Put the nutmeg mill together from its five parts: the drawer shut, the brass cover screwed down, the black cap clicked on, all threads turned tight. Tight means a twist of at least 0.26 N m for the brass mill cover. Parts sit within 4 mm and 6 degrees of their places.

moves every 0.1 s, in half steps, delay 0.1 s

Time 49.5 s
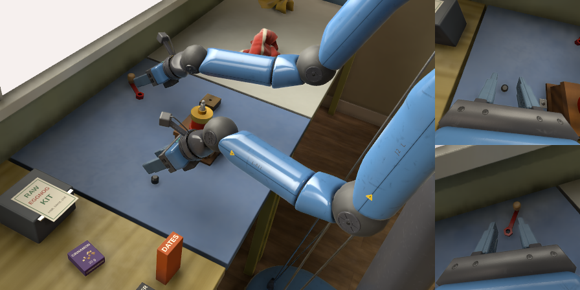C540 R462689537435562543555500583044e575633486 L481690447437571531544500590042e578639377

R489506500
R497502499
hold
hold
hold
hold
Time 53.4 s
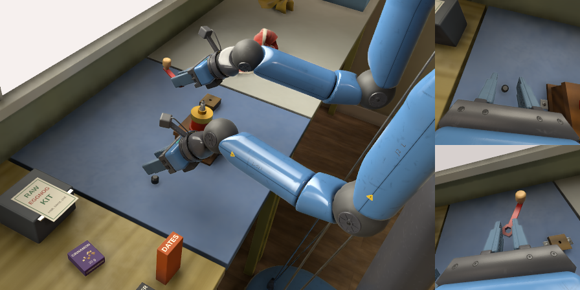C540 R493664502430561537547500588023e611639475 L481690447436571531544500590042e578639377

R562486433
R552498446501498502500
R536506460
R519506478500498500500
R509504490
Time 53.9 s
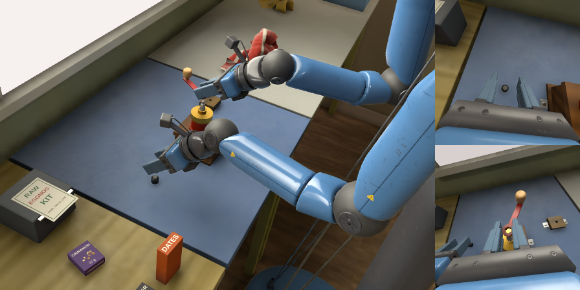C540 R507662487429561535545500589023e626637479 L481690447436571531544500590042e578639377

R503502497
hold
hold
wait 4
R499506498
R499512498
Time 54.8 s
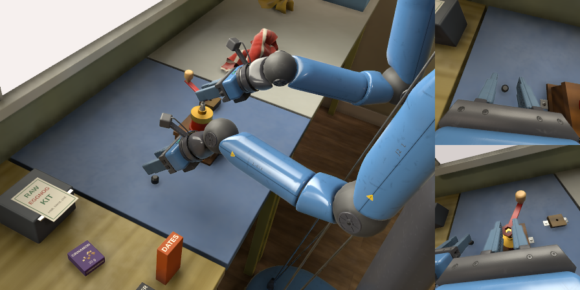C540 R507662486429561535544500590023e627637479 L481690447436571531544500590042e578639377

R500516500
R500520500
R500522500
R500520500
R502516499
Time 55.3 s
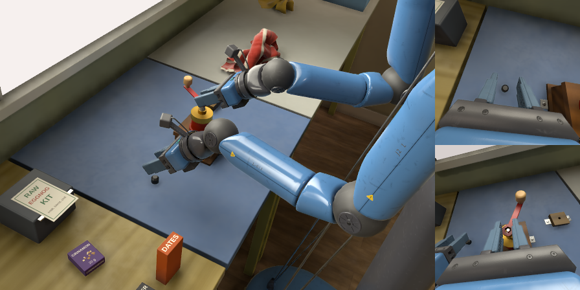C540 R507667486429561535544500590023e627637479 L481690447436571531544500590042e578639377

R500508500
R500504500
hold
R500504500499502498500
hold
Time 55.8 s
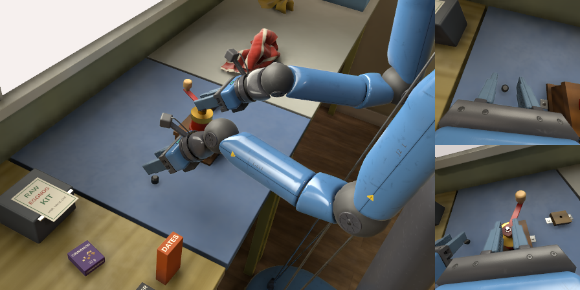C540 R507669486429561535544500590023e627637479 L481690447436571531544500590042e578639377

R500502500
R500504500500500500513
hold
hold
hold
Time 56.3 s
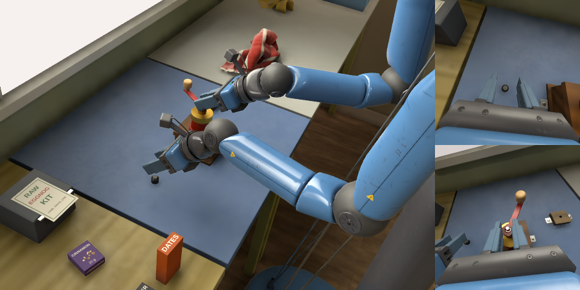C540 R507669486429561536545500589023e627637479 L481690447436571531544500590042e578639377

hold
R500498500
hold
hold
hold
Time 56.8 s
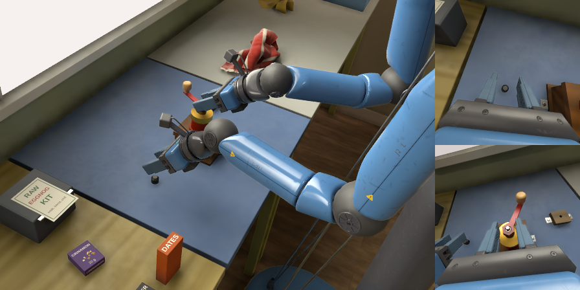C540 R507670486429561536545500589036e627637479 L481690447436571531544500590042e578639377

R500494500 L500504500
R500484500 L500514500
R503464503499502498500 L499528503
R511452511499508496500 L499540503
R531466535497516497500 L500542500
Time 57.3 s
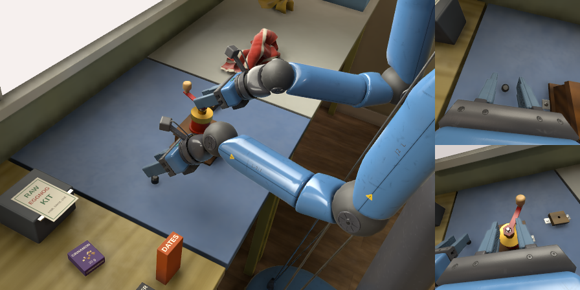C540 R507666487430561536545500589036e627637479 L481693448436571531544500590042e577639377

R556492562496522495500 L502536499500500500460
R569516574495526493500 L502522499500500500460
R573530577495528493500 L503510501500500500460
R569538574495526493500
R562540566495524493500 L500500500500500500460
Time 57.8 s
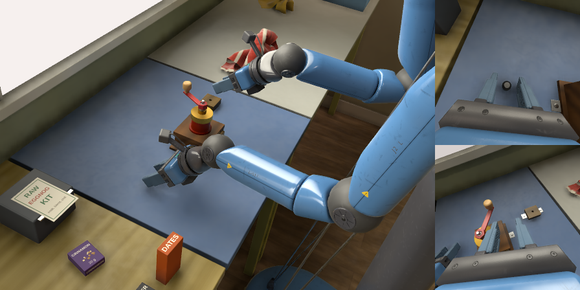C540 R520664500440566545561501580036e635635476 L481701448436571531544500590042e576638379

R547538550498520494500
R532532533499514496500
R517522515499508498500
R507512506499504498500 L500500500
hold
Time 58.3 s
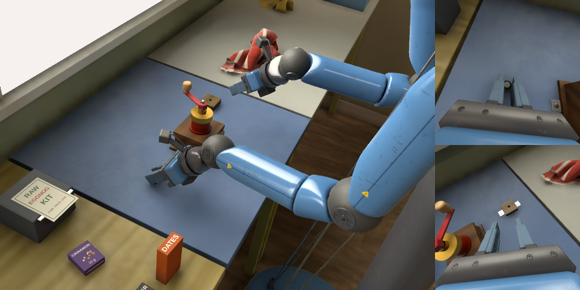C540 R533674514452570553574500567036e640633470 L481701448436571531544500590019e576638379

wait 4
L500502500
hold
hold
L500494500
L501482502
L503460507500504500500
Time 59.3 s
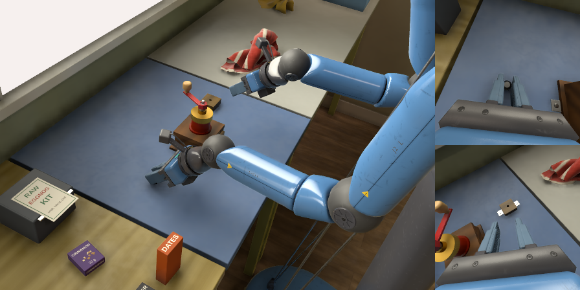C540 R533675515453571553575500567036e640633470 L481701448436571531544500590019e576638379

R500500500 L510440515500510500500
L524426536500514500500
L537422557500516500500
L546426568500516500500
L548432576500518500500
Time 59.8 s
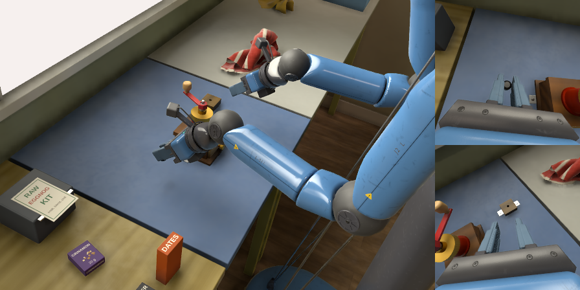C540 R533675515453571553575500567036e640633470 L486685455440571537552500585019e578639378

L549434577500518500500
L551434577502518499500
L551436577502518499500
L550444573500516500500
L541460561500514500500
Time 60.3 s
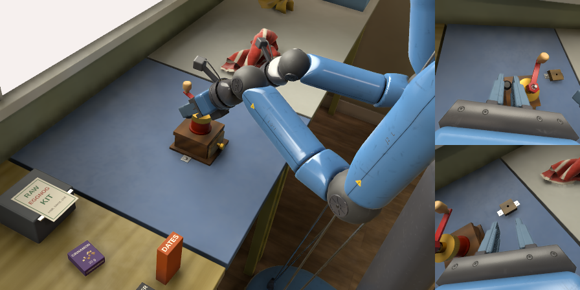C540 R533675515453571553575500566036e640633470 L498668474446570546565500576019e576638384

L531478546500510500500
L517494528500506500500
L506504510
hold
hold
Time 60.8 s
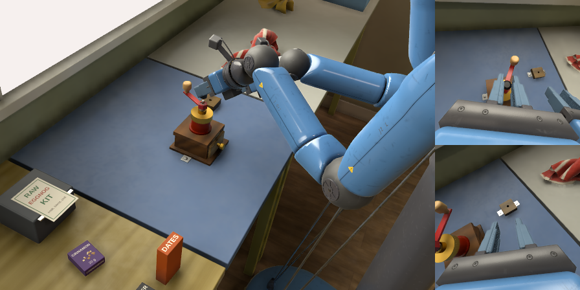C540 R533675515453571553575500567036e640633470 L507661487450570551572500570019e575636390

hold
hold
hold
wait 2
L502506499
L502512499
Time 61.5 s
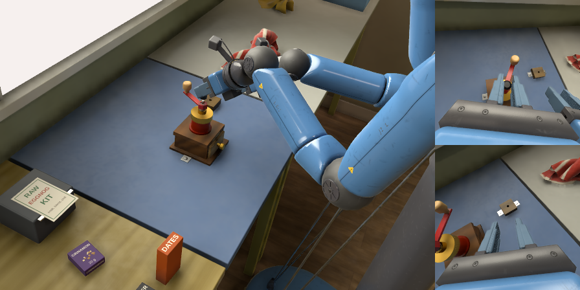C540 R533675515453571553575500567036e640633470 L507661487450570551572500570019e575636389

L502516499
L502518499
L500516500
L500510500
hold
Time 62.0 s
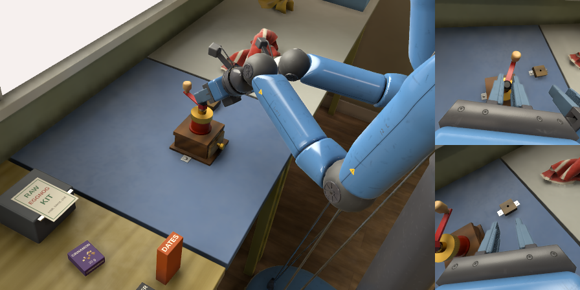C540 R533675515453571553575500567036e640633470 L507665487450570551572500570019e575637389

hold
L499510498499502498500
L499516498
L499524498
L497534497
L497538497
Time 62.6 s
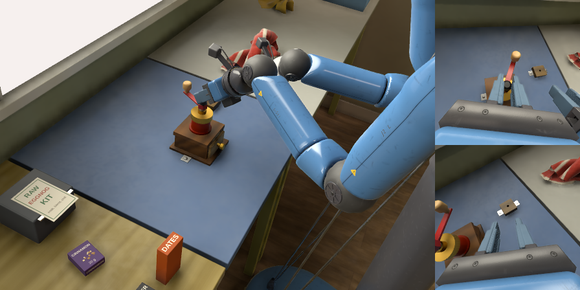C540 R534675515453571553575500567036e640633470 L507665487450570552572500569019e575637388

L497540497
L497542497
hold
L497538497
L497532497
L499522498
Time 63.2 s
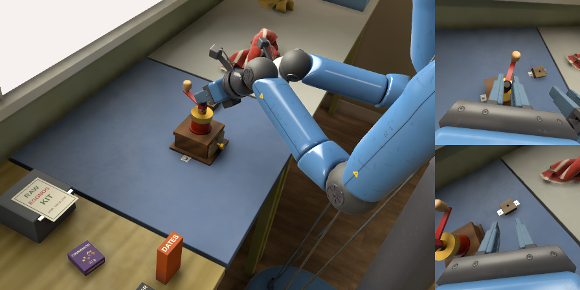C540 R534674514453570553575500567036e640633470 L507665487449568553572500569019e576637388

L499512498
L500508500
L500506500
hold
hold
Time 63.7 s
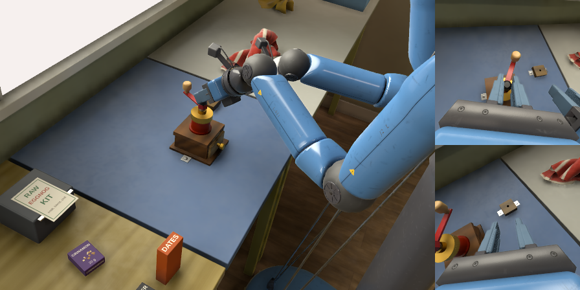C540 R533675515453571553575500567036e640633470 L507665487451570551572500569019e575637389

L499506498500500500513
hold
hold
hold
hold
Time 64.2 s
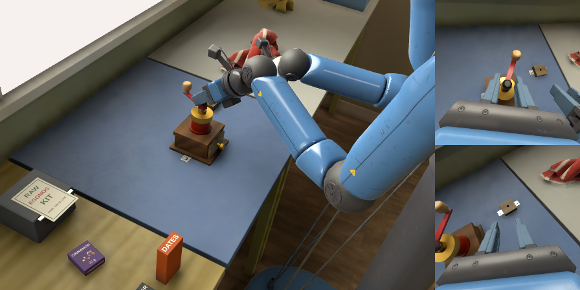C540 R533675515453571553575500567036e640633470 L507666487451570551572500569032e575637388

hold
L500498500497500497500
L501496502493500492500
L499494503485500484500
L497494503477500479500
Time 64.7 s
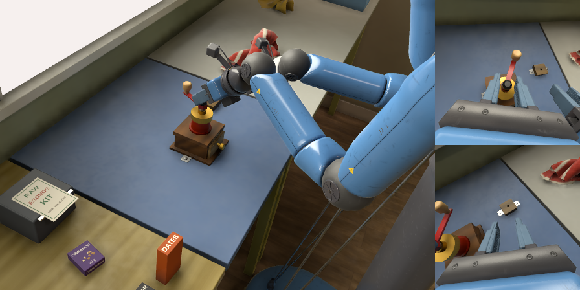C540 R533675515453571553575500567036e640633470 L507666487453573549572500569032e574636390

L497492503474500476500
L499490503475500475500
L500490500476500477500
L499490498479500480500
L500492500487500488500
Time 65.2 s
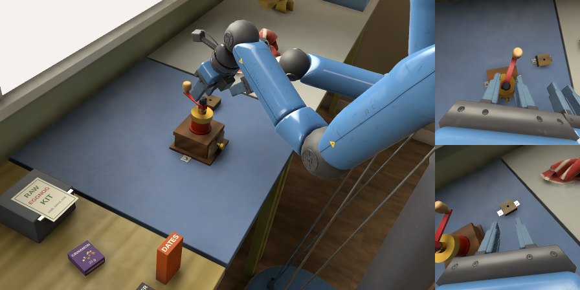C540 R533675515453571553575500567036e640633470 L507664488471590531572500569032e565630404

L500496500493500494500
hold
hold
L502500499500500500468
hold
L500500500
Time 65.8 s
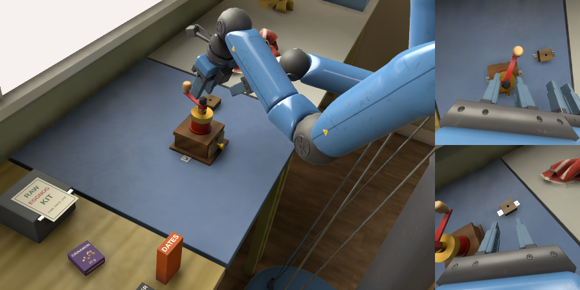C540 R533675515453571553575500567036e640633470 L507663488477594525572500569032e562627408

hold
hold
hold
hold
hold
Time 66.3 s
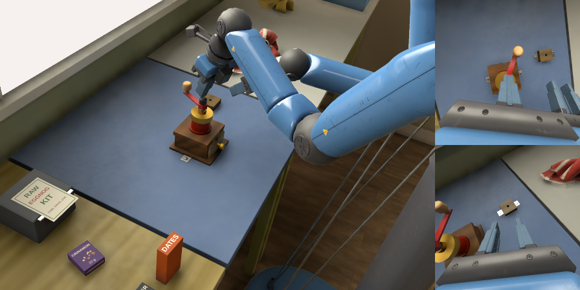C540 R533675515453571553575500567036e640633470 L507663488477594525572500569000e562627408

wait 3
L500504500
L500508500
L500508500
hold
L500506500
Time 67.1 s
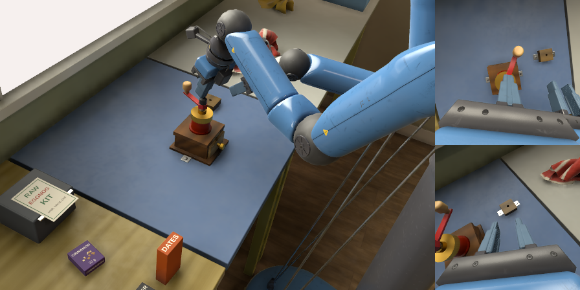C540 R533675515453571553575500567036e640633470 L507663488476594525572500569000e562628408

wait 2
L499512498
L499518498
L499528498
L499538496
L499544496
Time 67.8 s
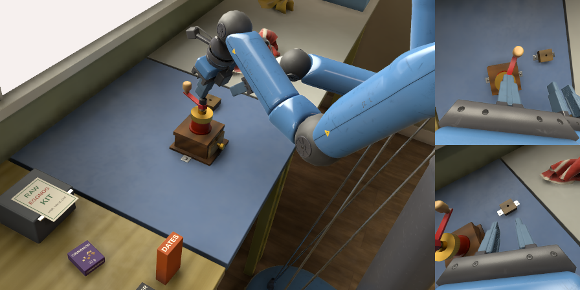C540 R534674514453571553575500567036e640633470 L507664488476593526572500569000e562628407

L497546497
hold
L497546497
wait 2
L497538497
L497526497
